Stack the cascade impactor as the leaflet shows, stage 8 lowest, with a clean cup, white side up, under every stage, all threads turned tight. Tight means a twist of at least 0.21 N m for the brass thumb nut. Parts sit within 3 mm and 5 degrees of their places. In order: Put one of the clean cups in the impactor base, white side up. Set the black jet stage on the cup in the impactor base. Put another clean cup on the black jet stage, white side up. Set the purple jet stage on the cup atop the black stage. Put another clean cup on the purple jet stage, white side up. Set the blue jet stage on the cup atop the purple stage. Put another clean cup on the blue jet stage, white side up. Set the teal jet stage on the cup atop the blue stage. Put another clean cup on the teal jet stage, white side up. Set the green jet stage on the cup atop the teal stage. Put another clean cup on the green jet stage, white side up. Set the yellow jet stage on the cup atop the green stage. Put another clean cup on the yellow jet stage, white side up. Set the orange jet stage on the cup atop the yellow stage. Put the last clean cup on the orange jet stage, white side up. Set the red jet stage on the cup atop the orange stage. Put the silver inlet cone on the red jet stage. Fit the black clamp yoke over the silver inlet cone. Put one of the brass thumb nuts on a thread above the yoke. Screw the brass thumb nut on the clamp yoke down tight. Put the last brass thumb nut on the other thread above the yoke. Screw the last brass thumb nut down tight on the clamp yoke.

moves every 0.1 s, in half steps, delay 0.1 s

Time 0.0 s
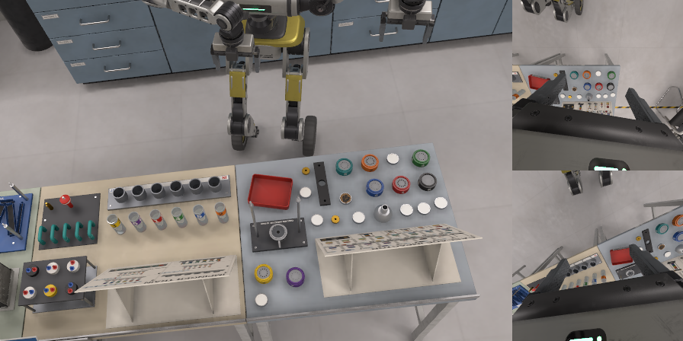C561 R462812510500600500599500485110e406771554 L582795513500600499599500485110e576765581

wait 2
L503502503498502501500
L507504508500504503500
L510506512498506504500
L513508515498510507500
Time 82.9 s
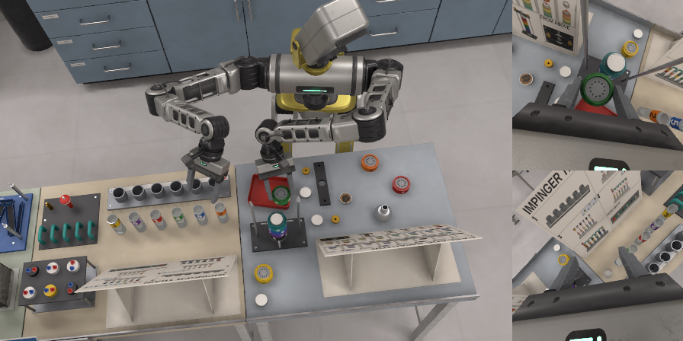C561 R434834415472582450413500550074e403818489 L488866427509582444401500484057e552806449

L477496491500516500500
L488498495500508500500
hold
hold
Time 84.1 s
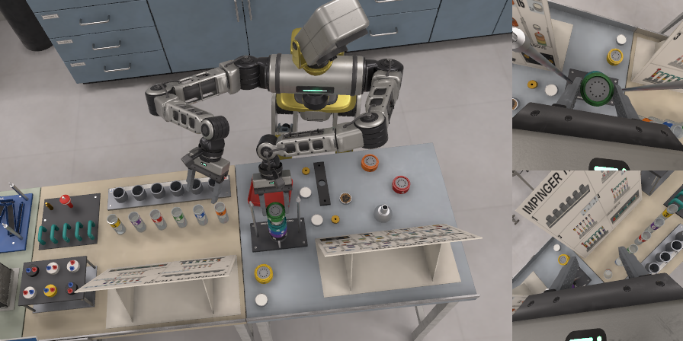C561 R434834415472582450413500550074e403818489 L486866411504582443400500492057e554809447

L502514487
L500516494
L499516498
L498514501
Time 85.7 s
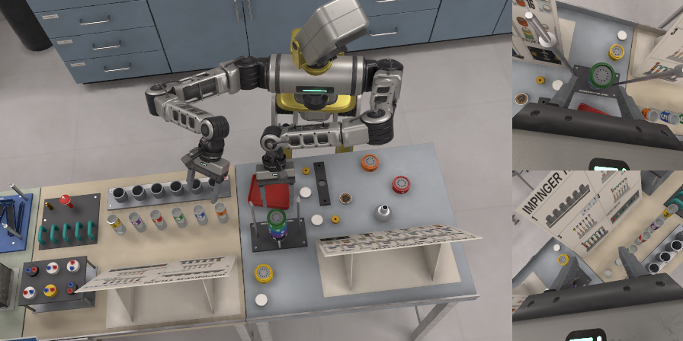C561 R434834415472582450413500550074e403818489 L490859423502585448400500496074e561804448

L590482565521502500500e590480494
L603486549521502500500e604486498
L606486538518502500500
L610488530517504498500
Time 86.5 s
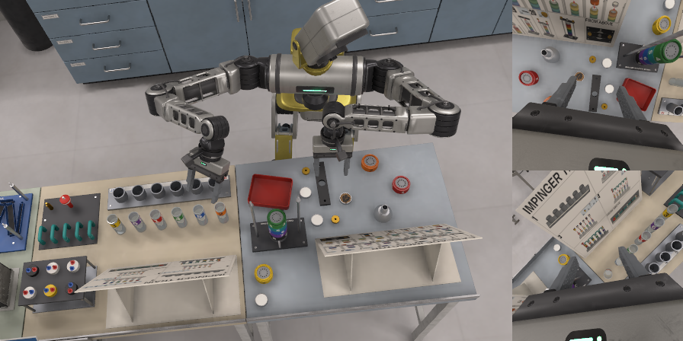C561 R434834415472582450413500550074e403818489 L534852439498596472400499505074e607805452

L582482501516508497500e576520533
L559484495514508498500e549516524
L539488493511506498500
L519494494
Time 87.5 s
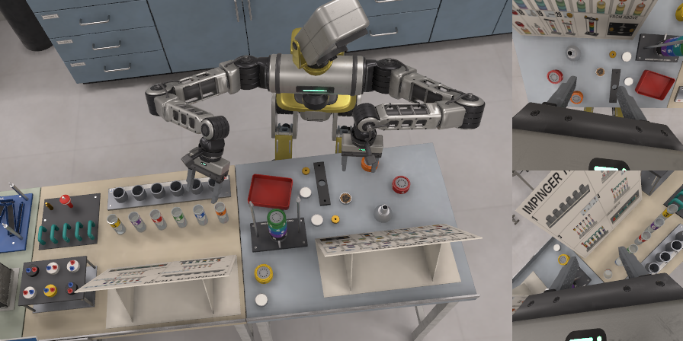C561 R434834415471582450414500550074e403818490 L548849439498598482401500511074e619808458

R497500500 B500500465
R496500501 L497500500 B500500452
B500500441
B500500433
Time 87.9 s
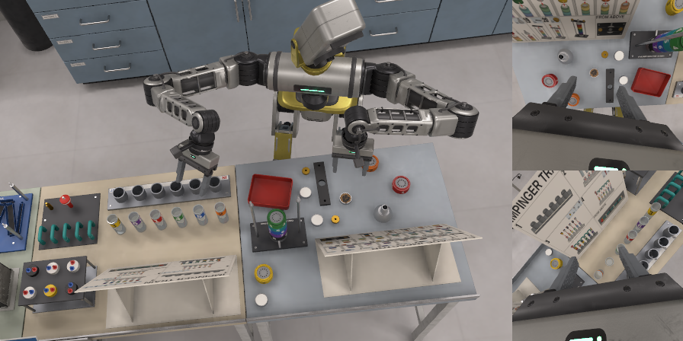C561 R421834426466582454420500560074e398818507 L537849436496598483402500522074e608808446

R498500501 B500500428
B500500426
B500500427
B500500431
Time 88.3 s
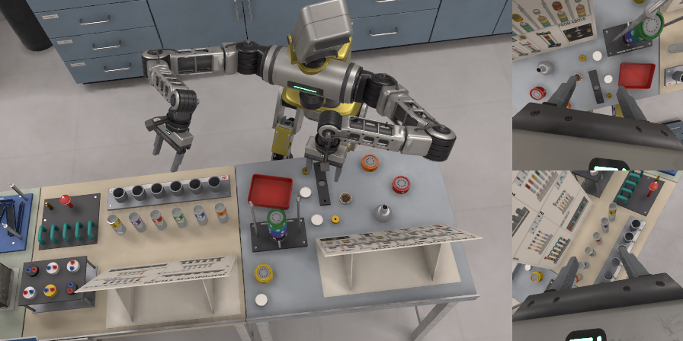C561 R400834451457582462435500576074e396818535 L516849435492598484410500543074e587808429

R501500502501502502500 L500500500 B500500438
R502500499 B500500448
R502500499500500500500 B500500461
R502500499 B500500475
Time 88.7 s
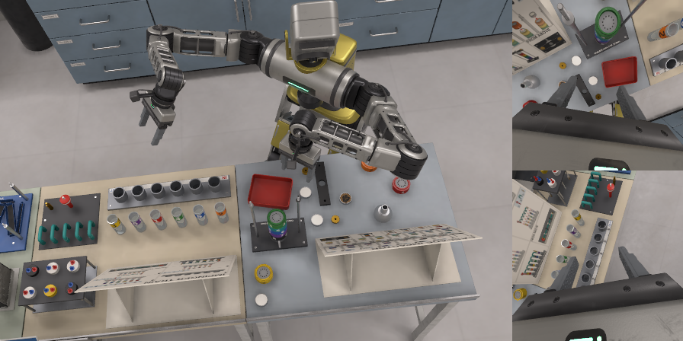C561 R388834473450582471449500586074e398818554 L499849438490598485418500558074e570808420

R502500499 L502500499 B500500489
R502500496
hold
hold
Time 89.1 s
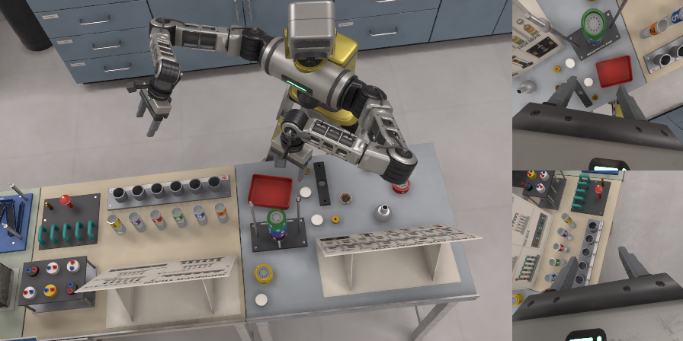C561 R387834477450582472452500588074e398818557 L497849439489598486420500560074e568808419

L501500502
hold
hold
hold
L497504490500500500482
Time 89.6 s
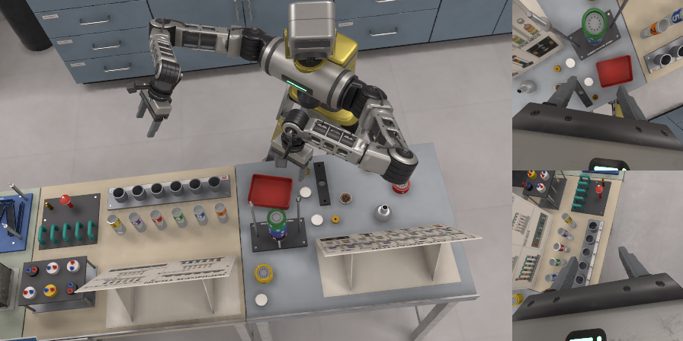C561 R387834477450582472452500588074e398818557 L497849439489598486420500560074e568809419

L489502478498500501500
L480484470497502503500
L473462465494502505500
L468436454488498510500
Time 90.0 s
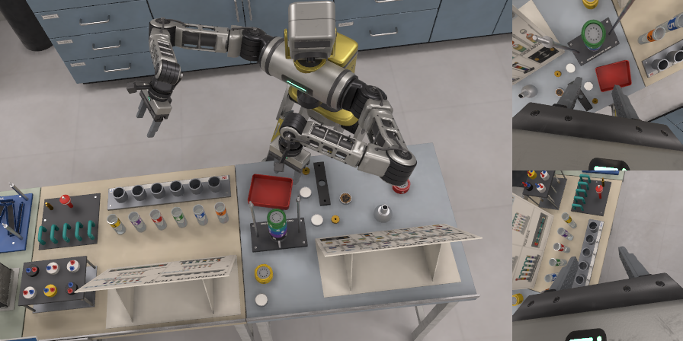C561 R387834477450582472452500588074e398818557 L493845433487598484421500561056e567808419

L470426441485492510500
L479444420485486510500e499480508
L489474401487482509500
L496502390487480509500
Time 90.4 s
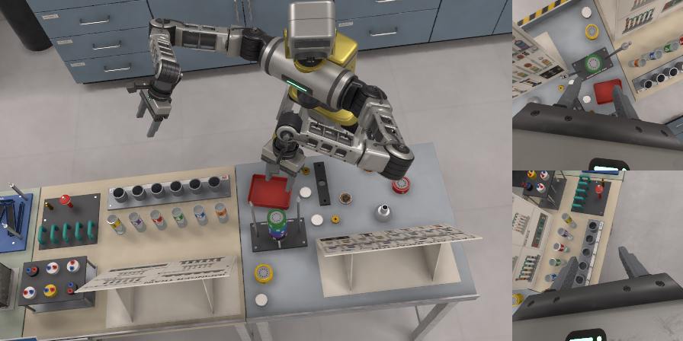C561 R387834477450582472452500588074e398818557 L489834416482594472415500553056e566805420

L498524391488480508500
L497538395490484506500
L494548397488488505500
L488556403488492505500e498524491
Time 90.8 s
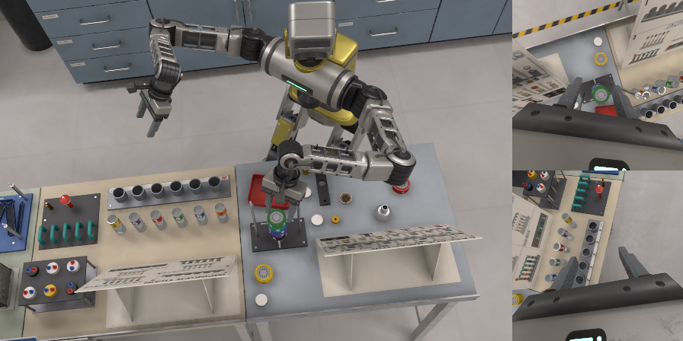C561 R387834477450582472452500588074e398818557 L488840394482591463410500543056e567811418

L484562408488496505500
L481568416490500506500
L476578423491500505500
L474584430491500505500
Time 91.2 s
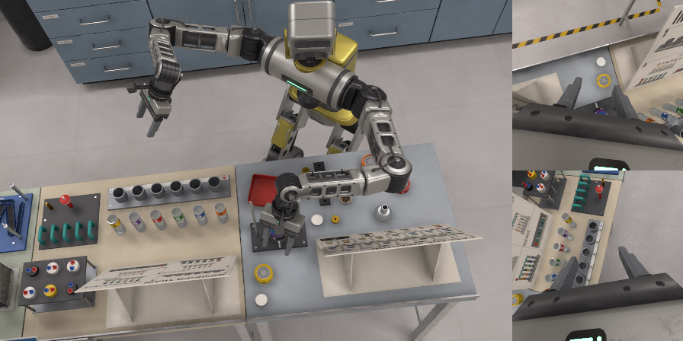C561 R387834477450582472452500588074e398818557 L484854375480588456409500541056e565818416

L473588438491502505500
L473594447491502505500
L471598454493502504500
L470600462494502502500e465542496
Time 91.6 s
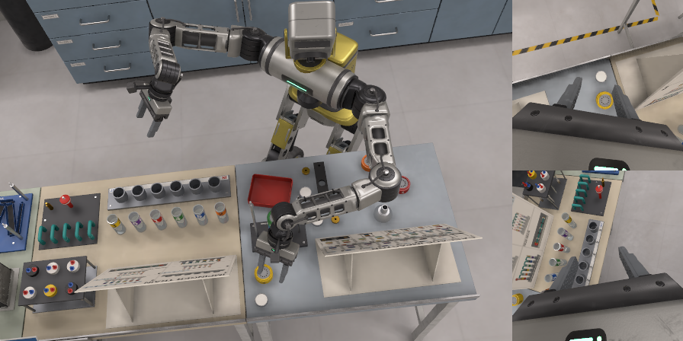C561 R387834477450582472452500588074e398818557 L479874363477584451409500542056e559827414

L473600468494500502500e465540499
L474592475495500504500
L477580483
L485560489497500503500
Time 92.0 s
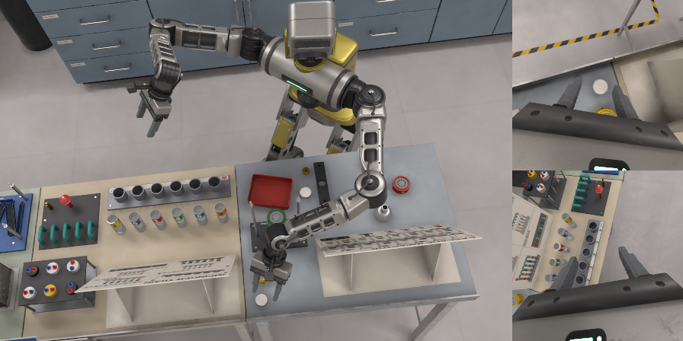C561 R387834477450582472452500588074e398818557 L474893357476583449409500542056e551836414

L489542493
L495522497
hold
hold
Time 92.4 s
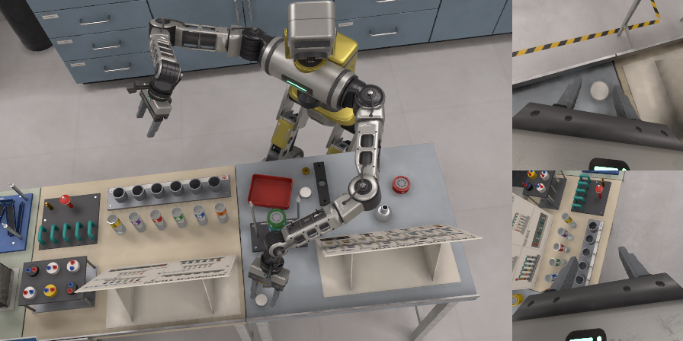C561 R387834477450582472452500588074e398818557 L472898356476582448409500542056e549839415

hold
L496500501
L491500502
L490506503
L491514505
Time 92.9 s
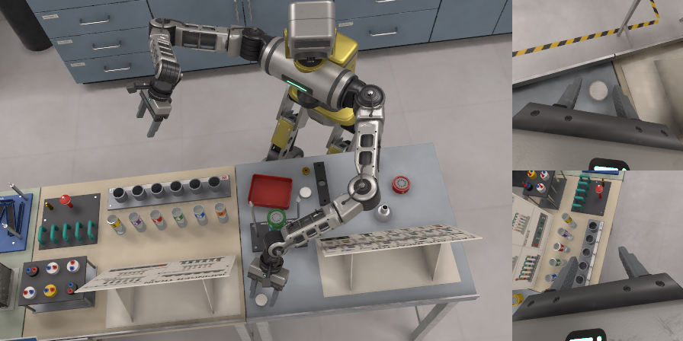C561 R387834477450582472452500588074e398818557 L471898356476582448409500542056e548839415

L494518502
L498520501
L500516500
L500510500
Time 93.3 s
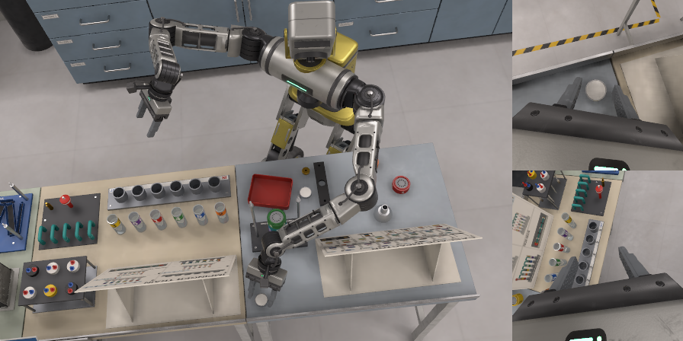C561 R387834477450582472452500588074e398818557 L470902356476582448409500542056e547841415

hold
hold
L500500500500500500460
L500500500500500500460
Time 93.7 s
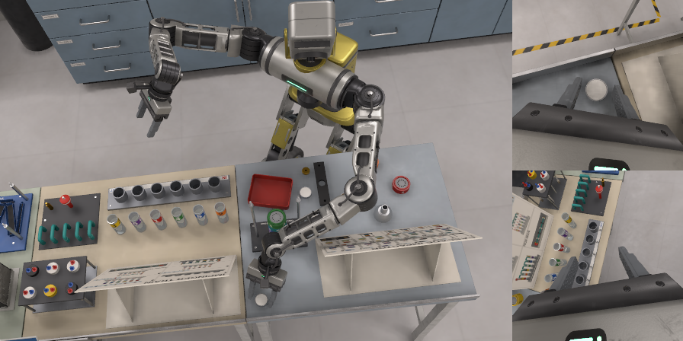C561 R387834477450582472452500588074e398818557 L470903356476582448409500542055e547841415

L500500500500500500460
hold
L500498500
L500488500
L503474500
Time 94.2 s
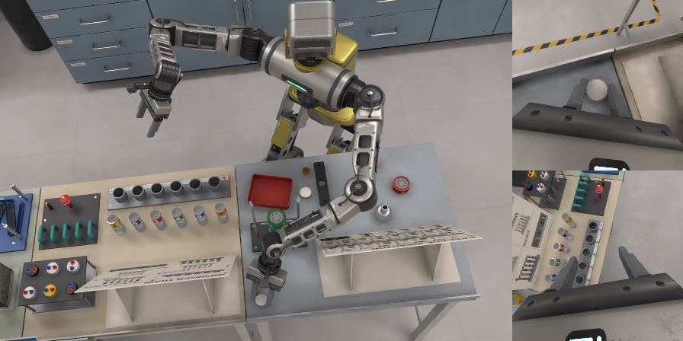C561 R387834477450582472452500588074e398818557 L470903356476582448409500542039e547841415

L508454501500502500500
L514438501
Re500502500 L524420500e533456495
L531408505502502499500
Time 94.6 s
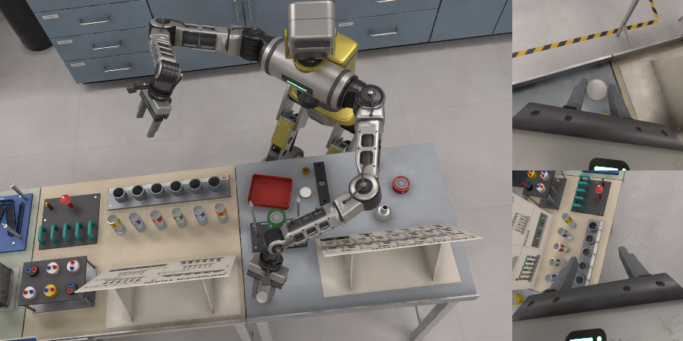C561 R387834477450582472452500588074e398818557 L472892357475582448410500543039e552834414

L536402508502504499500
L537402513
L537402516
L537404521
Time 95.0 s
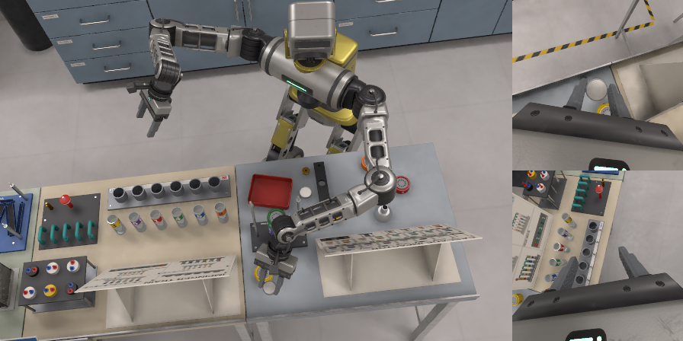C561 R387834477450582472452500588074e398818556 L480871359474582449410500544039e562825414

L538406528e539460509
L536408535500498500500e536458511
L531410545500494500500e529460512
L528416555500492500500e523464512
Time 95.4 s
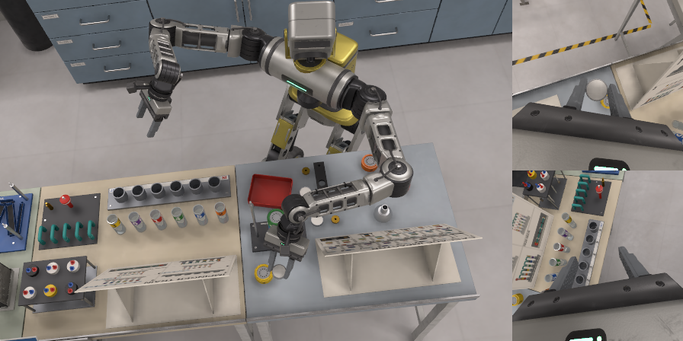C561 R387834477450582472452500588074e398818556 L488851366475582448410500544039e570817417

L525422563500492500500
L523426570502490499500
L518434579502488499500
L515440585500488500500
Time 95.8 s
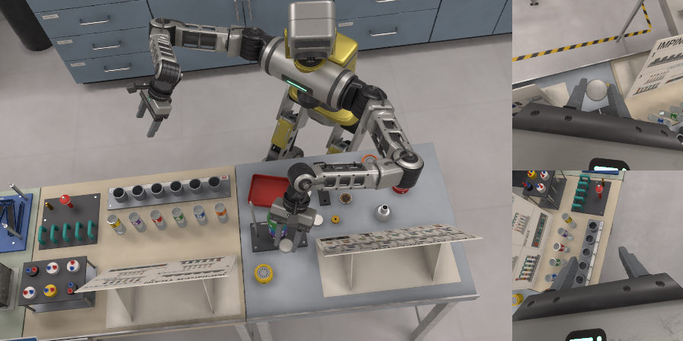C561 R387834477450582472452500588074e398818557 L493834380478582447407500538039e573810419

L513448592500490500500
L511456596502490499500e495462515
L509470600502492499500e492462518
L507484600502494499500e490466516
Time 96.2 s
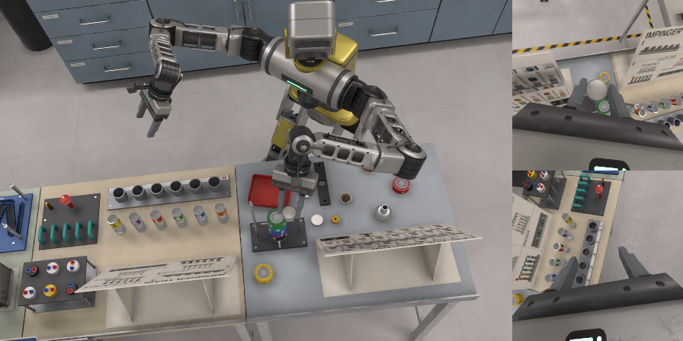C561 R387834477450582472452500588074e398818557 L496823399482582445405500531039e573803423

L499518591500490500500e485466516
L490550580500484500500e472472511
L482578555502480499500e457490500
L476594534502476499500e445506492
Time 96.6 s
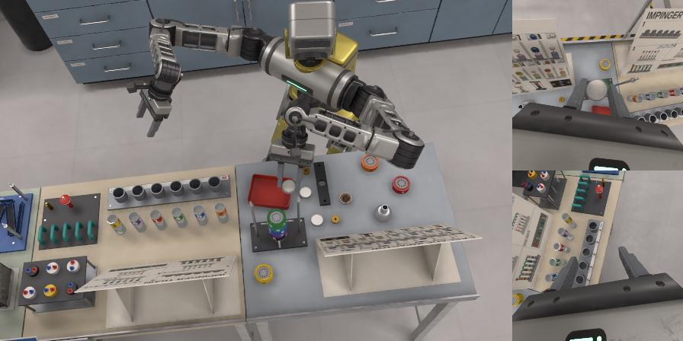C561 R387834477450582472452500588074e398818556 L495829418487581443402500522039e567798424

L473602518503474500500e438514490
L474600509501474502500
L476588502500474500500
L477578501500478500500
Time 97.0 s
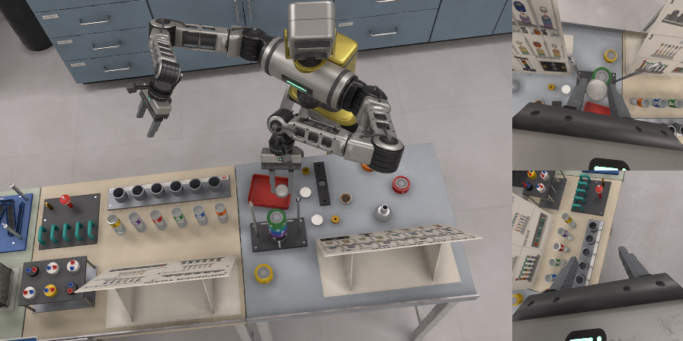C561 R387834477450582472452500588074e398818556 L489851421499582443400500503039e554802422

L482558500500484500500
L490538501500490500500
L496518498500494500500
hold
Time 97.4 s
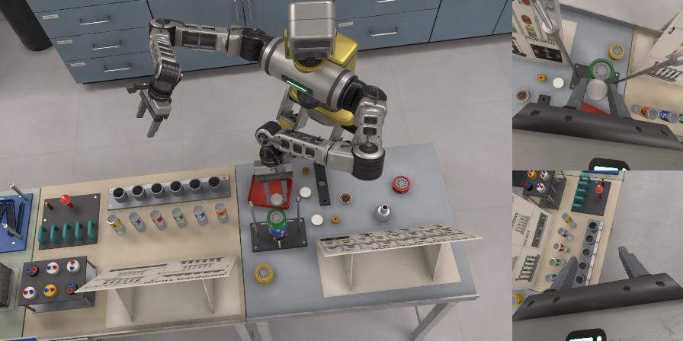C561 R387834477450582472452500588074e398818556 L486862421505582443400501492039e547806421

hold
hold
L500498487498500501500
L499498474
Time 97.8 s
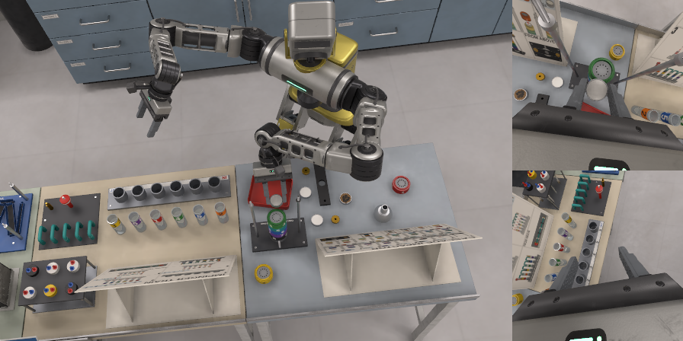C561 R387834477450582472452500588074e398818556 L486862420505582443400500491039e548806421

L498500464
L497502460
L498504464
L499506472
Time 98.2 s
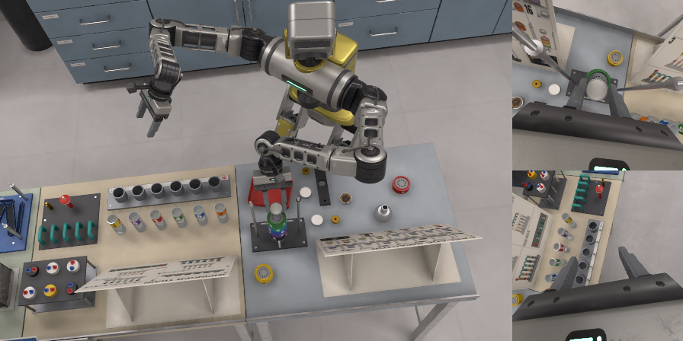C561 R387834477450582472452500588074e398818557 L486862412505582443400500491039e550807420

L500510484
L499514493
L499512498
L500510500500500500514
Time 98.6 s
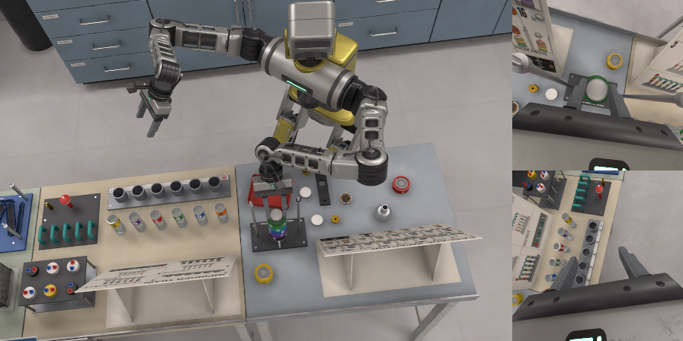C561 R387834477450582472452500588074e398818557 L486865410505582443400500491039e551809419

L500506500
hold
hold
L500498500
L500488503501502502500
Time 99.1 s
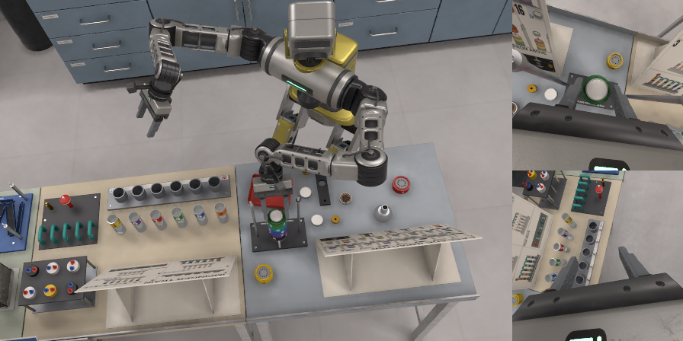C561 R387834477450582472452500588074e398818557 L486865410505582443400500491053e551809419

L498474507501504502500e505482506
L499458517500510500500
L495444528502518499500
L491432539506530500500
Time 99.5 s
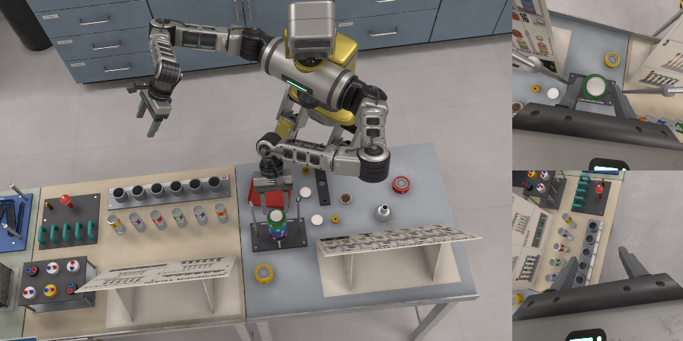C561 R387834477450582472452500588074e398818557 L485857413500582443400500499053e553805421

L489424546508540501522
L489416536509546498500
L489414515510544497500
L490420477512532495500e525486508
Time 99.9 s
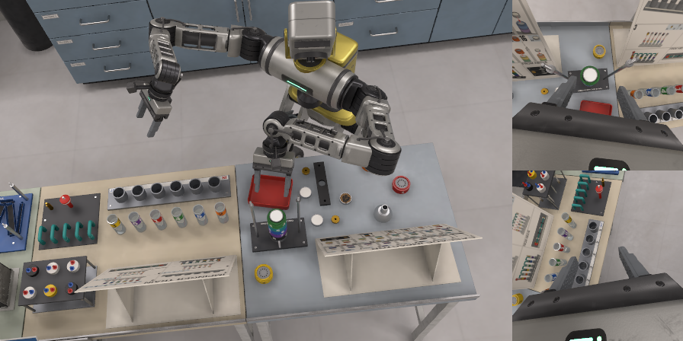C561 R387834477450582472452500588074e398818557 L483839420485586451405500530075e559800422

L491430444512522495500
L495450420510516497500
L496472409510516497500
L496498406509522495500
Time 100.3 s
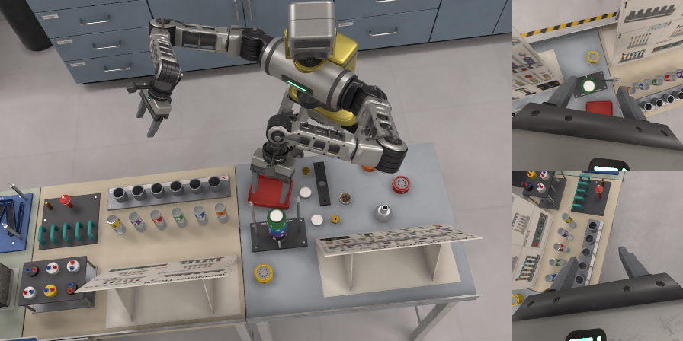C561 R387834477450582472452500588074e398818557 L482828405481590461410499543075e561801422

L494522407508530493500
L493550419506536495500e501536483
L491572434505538496500e504540483
L490586451502534499500e506546482
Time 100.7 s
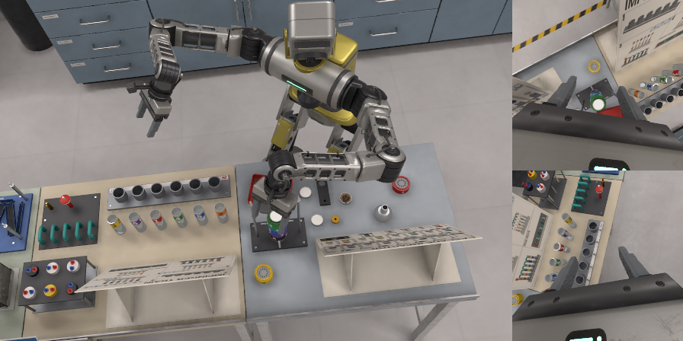C561 R387834477450582472452500588074e398818557 L480837388476593472423500564075e560808419

L487594461500528500500e507548484
L488598471498524501500e505550485
L489600478498520501500e505548488
L490600482498514501500e505544490
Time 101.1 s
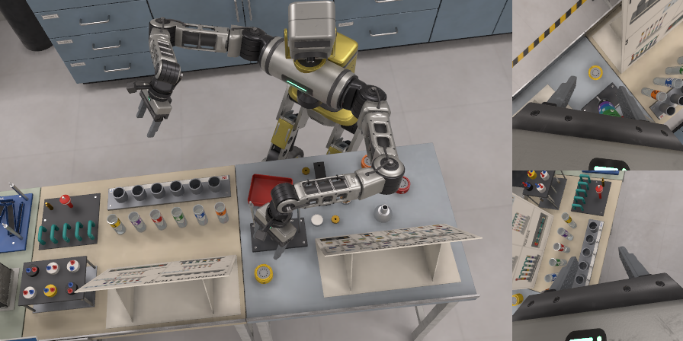C561 R387835477450582472452500588074e398818557 L478858381471593477436500577075e561819416

L487600485497510503500e505542493
L487600488497508505500
L488598489497506505500
L491590492498504504500
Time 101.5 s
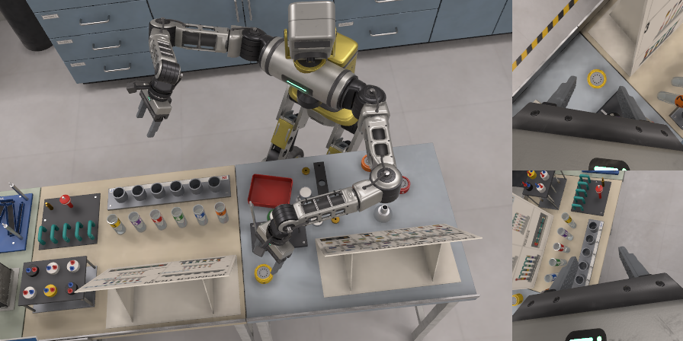C561 R387834477450582472452500588074e398818556 L475880378467592477441500581075e562828414

L490580495497502503500
L492560497497502503500
L496540498
L499520498500500503500
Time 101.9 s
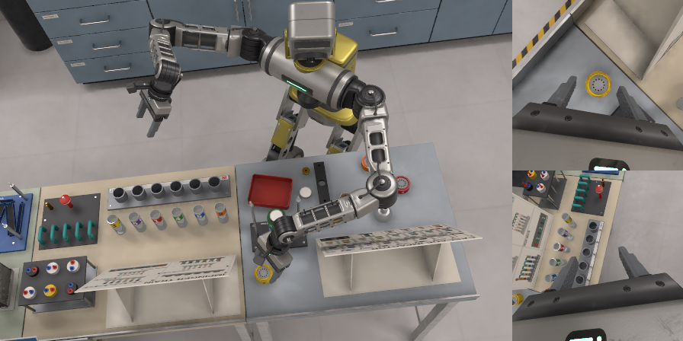C561 R387834477450582472452500588074e398818556 L474893377466591476443500582075e560835414

hold
hold
hold
L496498501499500498500
L494500502
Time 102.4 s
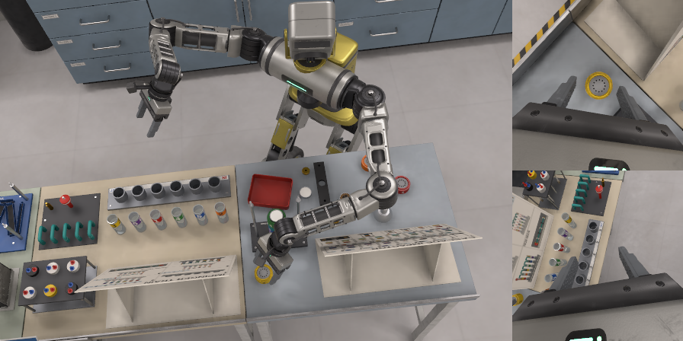C561 R387834477450582472452500588074e398818556 L474894377465590476443500582075e560835414

L493504504
L494512502e494500500
L496522501e492502499
L497528500
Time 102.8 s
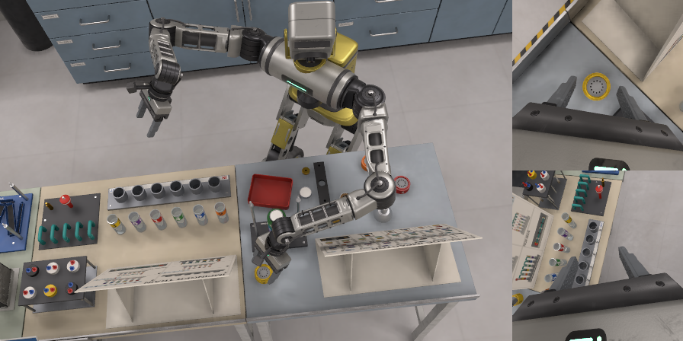C561 R387834477450582472452500588074e398818556 L472896377465591475443500582075e559835414

L498528501
L500524500
L500518500
L500512500
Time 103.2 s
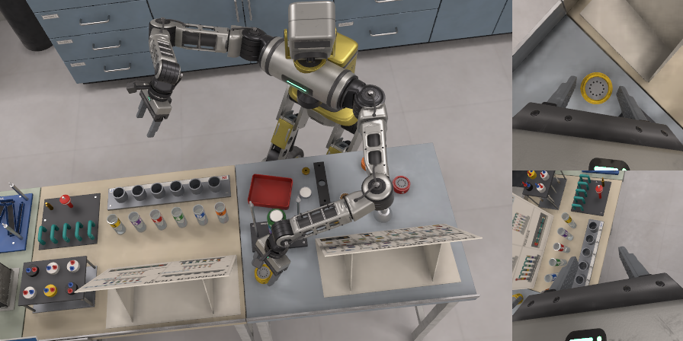C561 R387834477450582472452500588074e398818556 L472901377466591475443500582075e558838414

L500506500
L500502500
hold
L500500500500500500460
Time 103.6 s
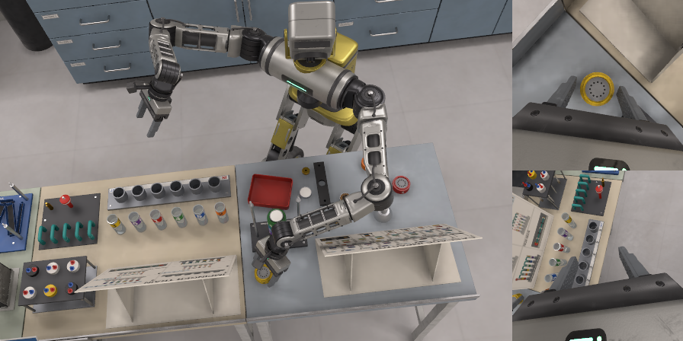C561 R387834477450582472452500588074e398818556 L472902377465591475443500582075e558838414

L500500500500500500460
L500500500500500500460
L500500500500500500490
L500498500500500500490
L500488500500500500490
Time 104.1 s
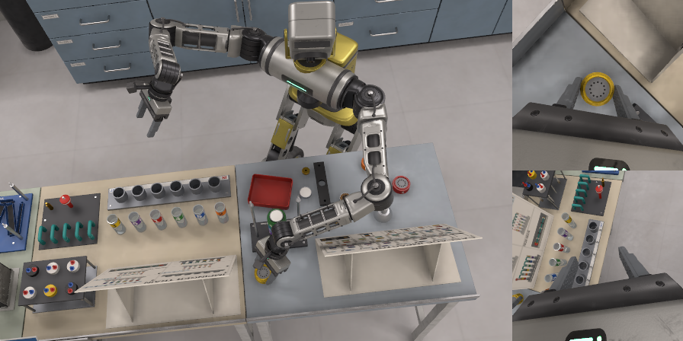C561 R387834477450582472452500588074e398818556 L472902377465591475443500582057e558838414

L503474500
L506454500500498500500
L510436499
L516416497500496500500
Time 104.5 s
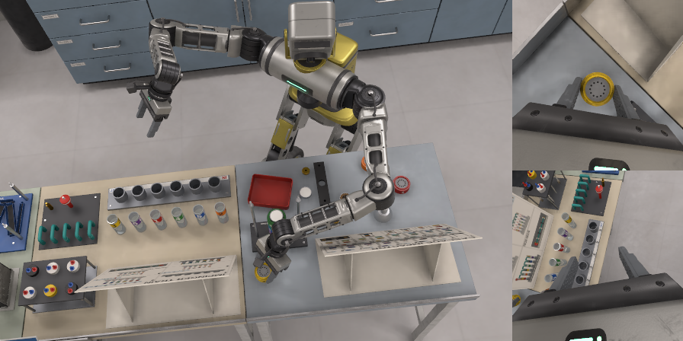C561 R387834477450582472452500588074e398818556 L473895377466591475442500581057e560835414

L523404499500492500500e523458502
L525398502500490500500e525452505
L528400505500490500500e524454506
L531402508500490500500e522456507
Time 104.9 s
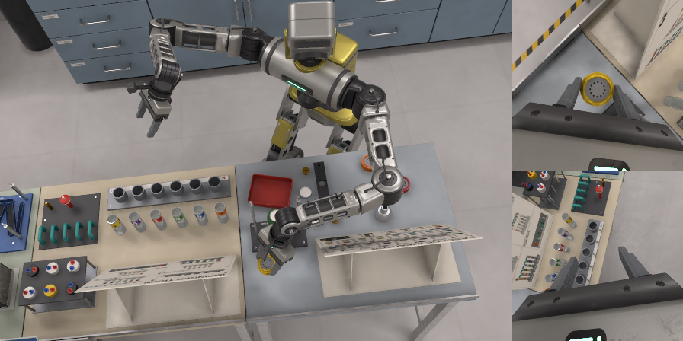C561 R387835477450582472452500588074e398818557 L478875378467590473437501578057e565825415

L530402511500486500500
L530402519502482499500
L529406528502480499500
L530410541500476500500
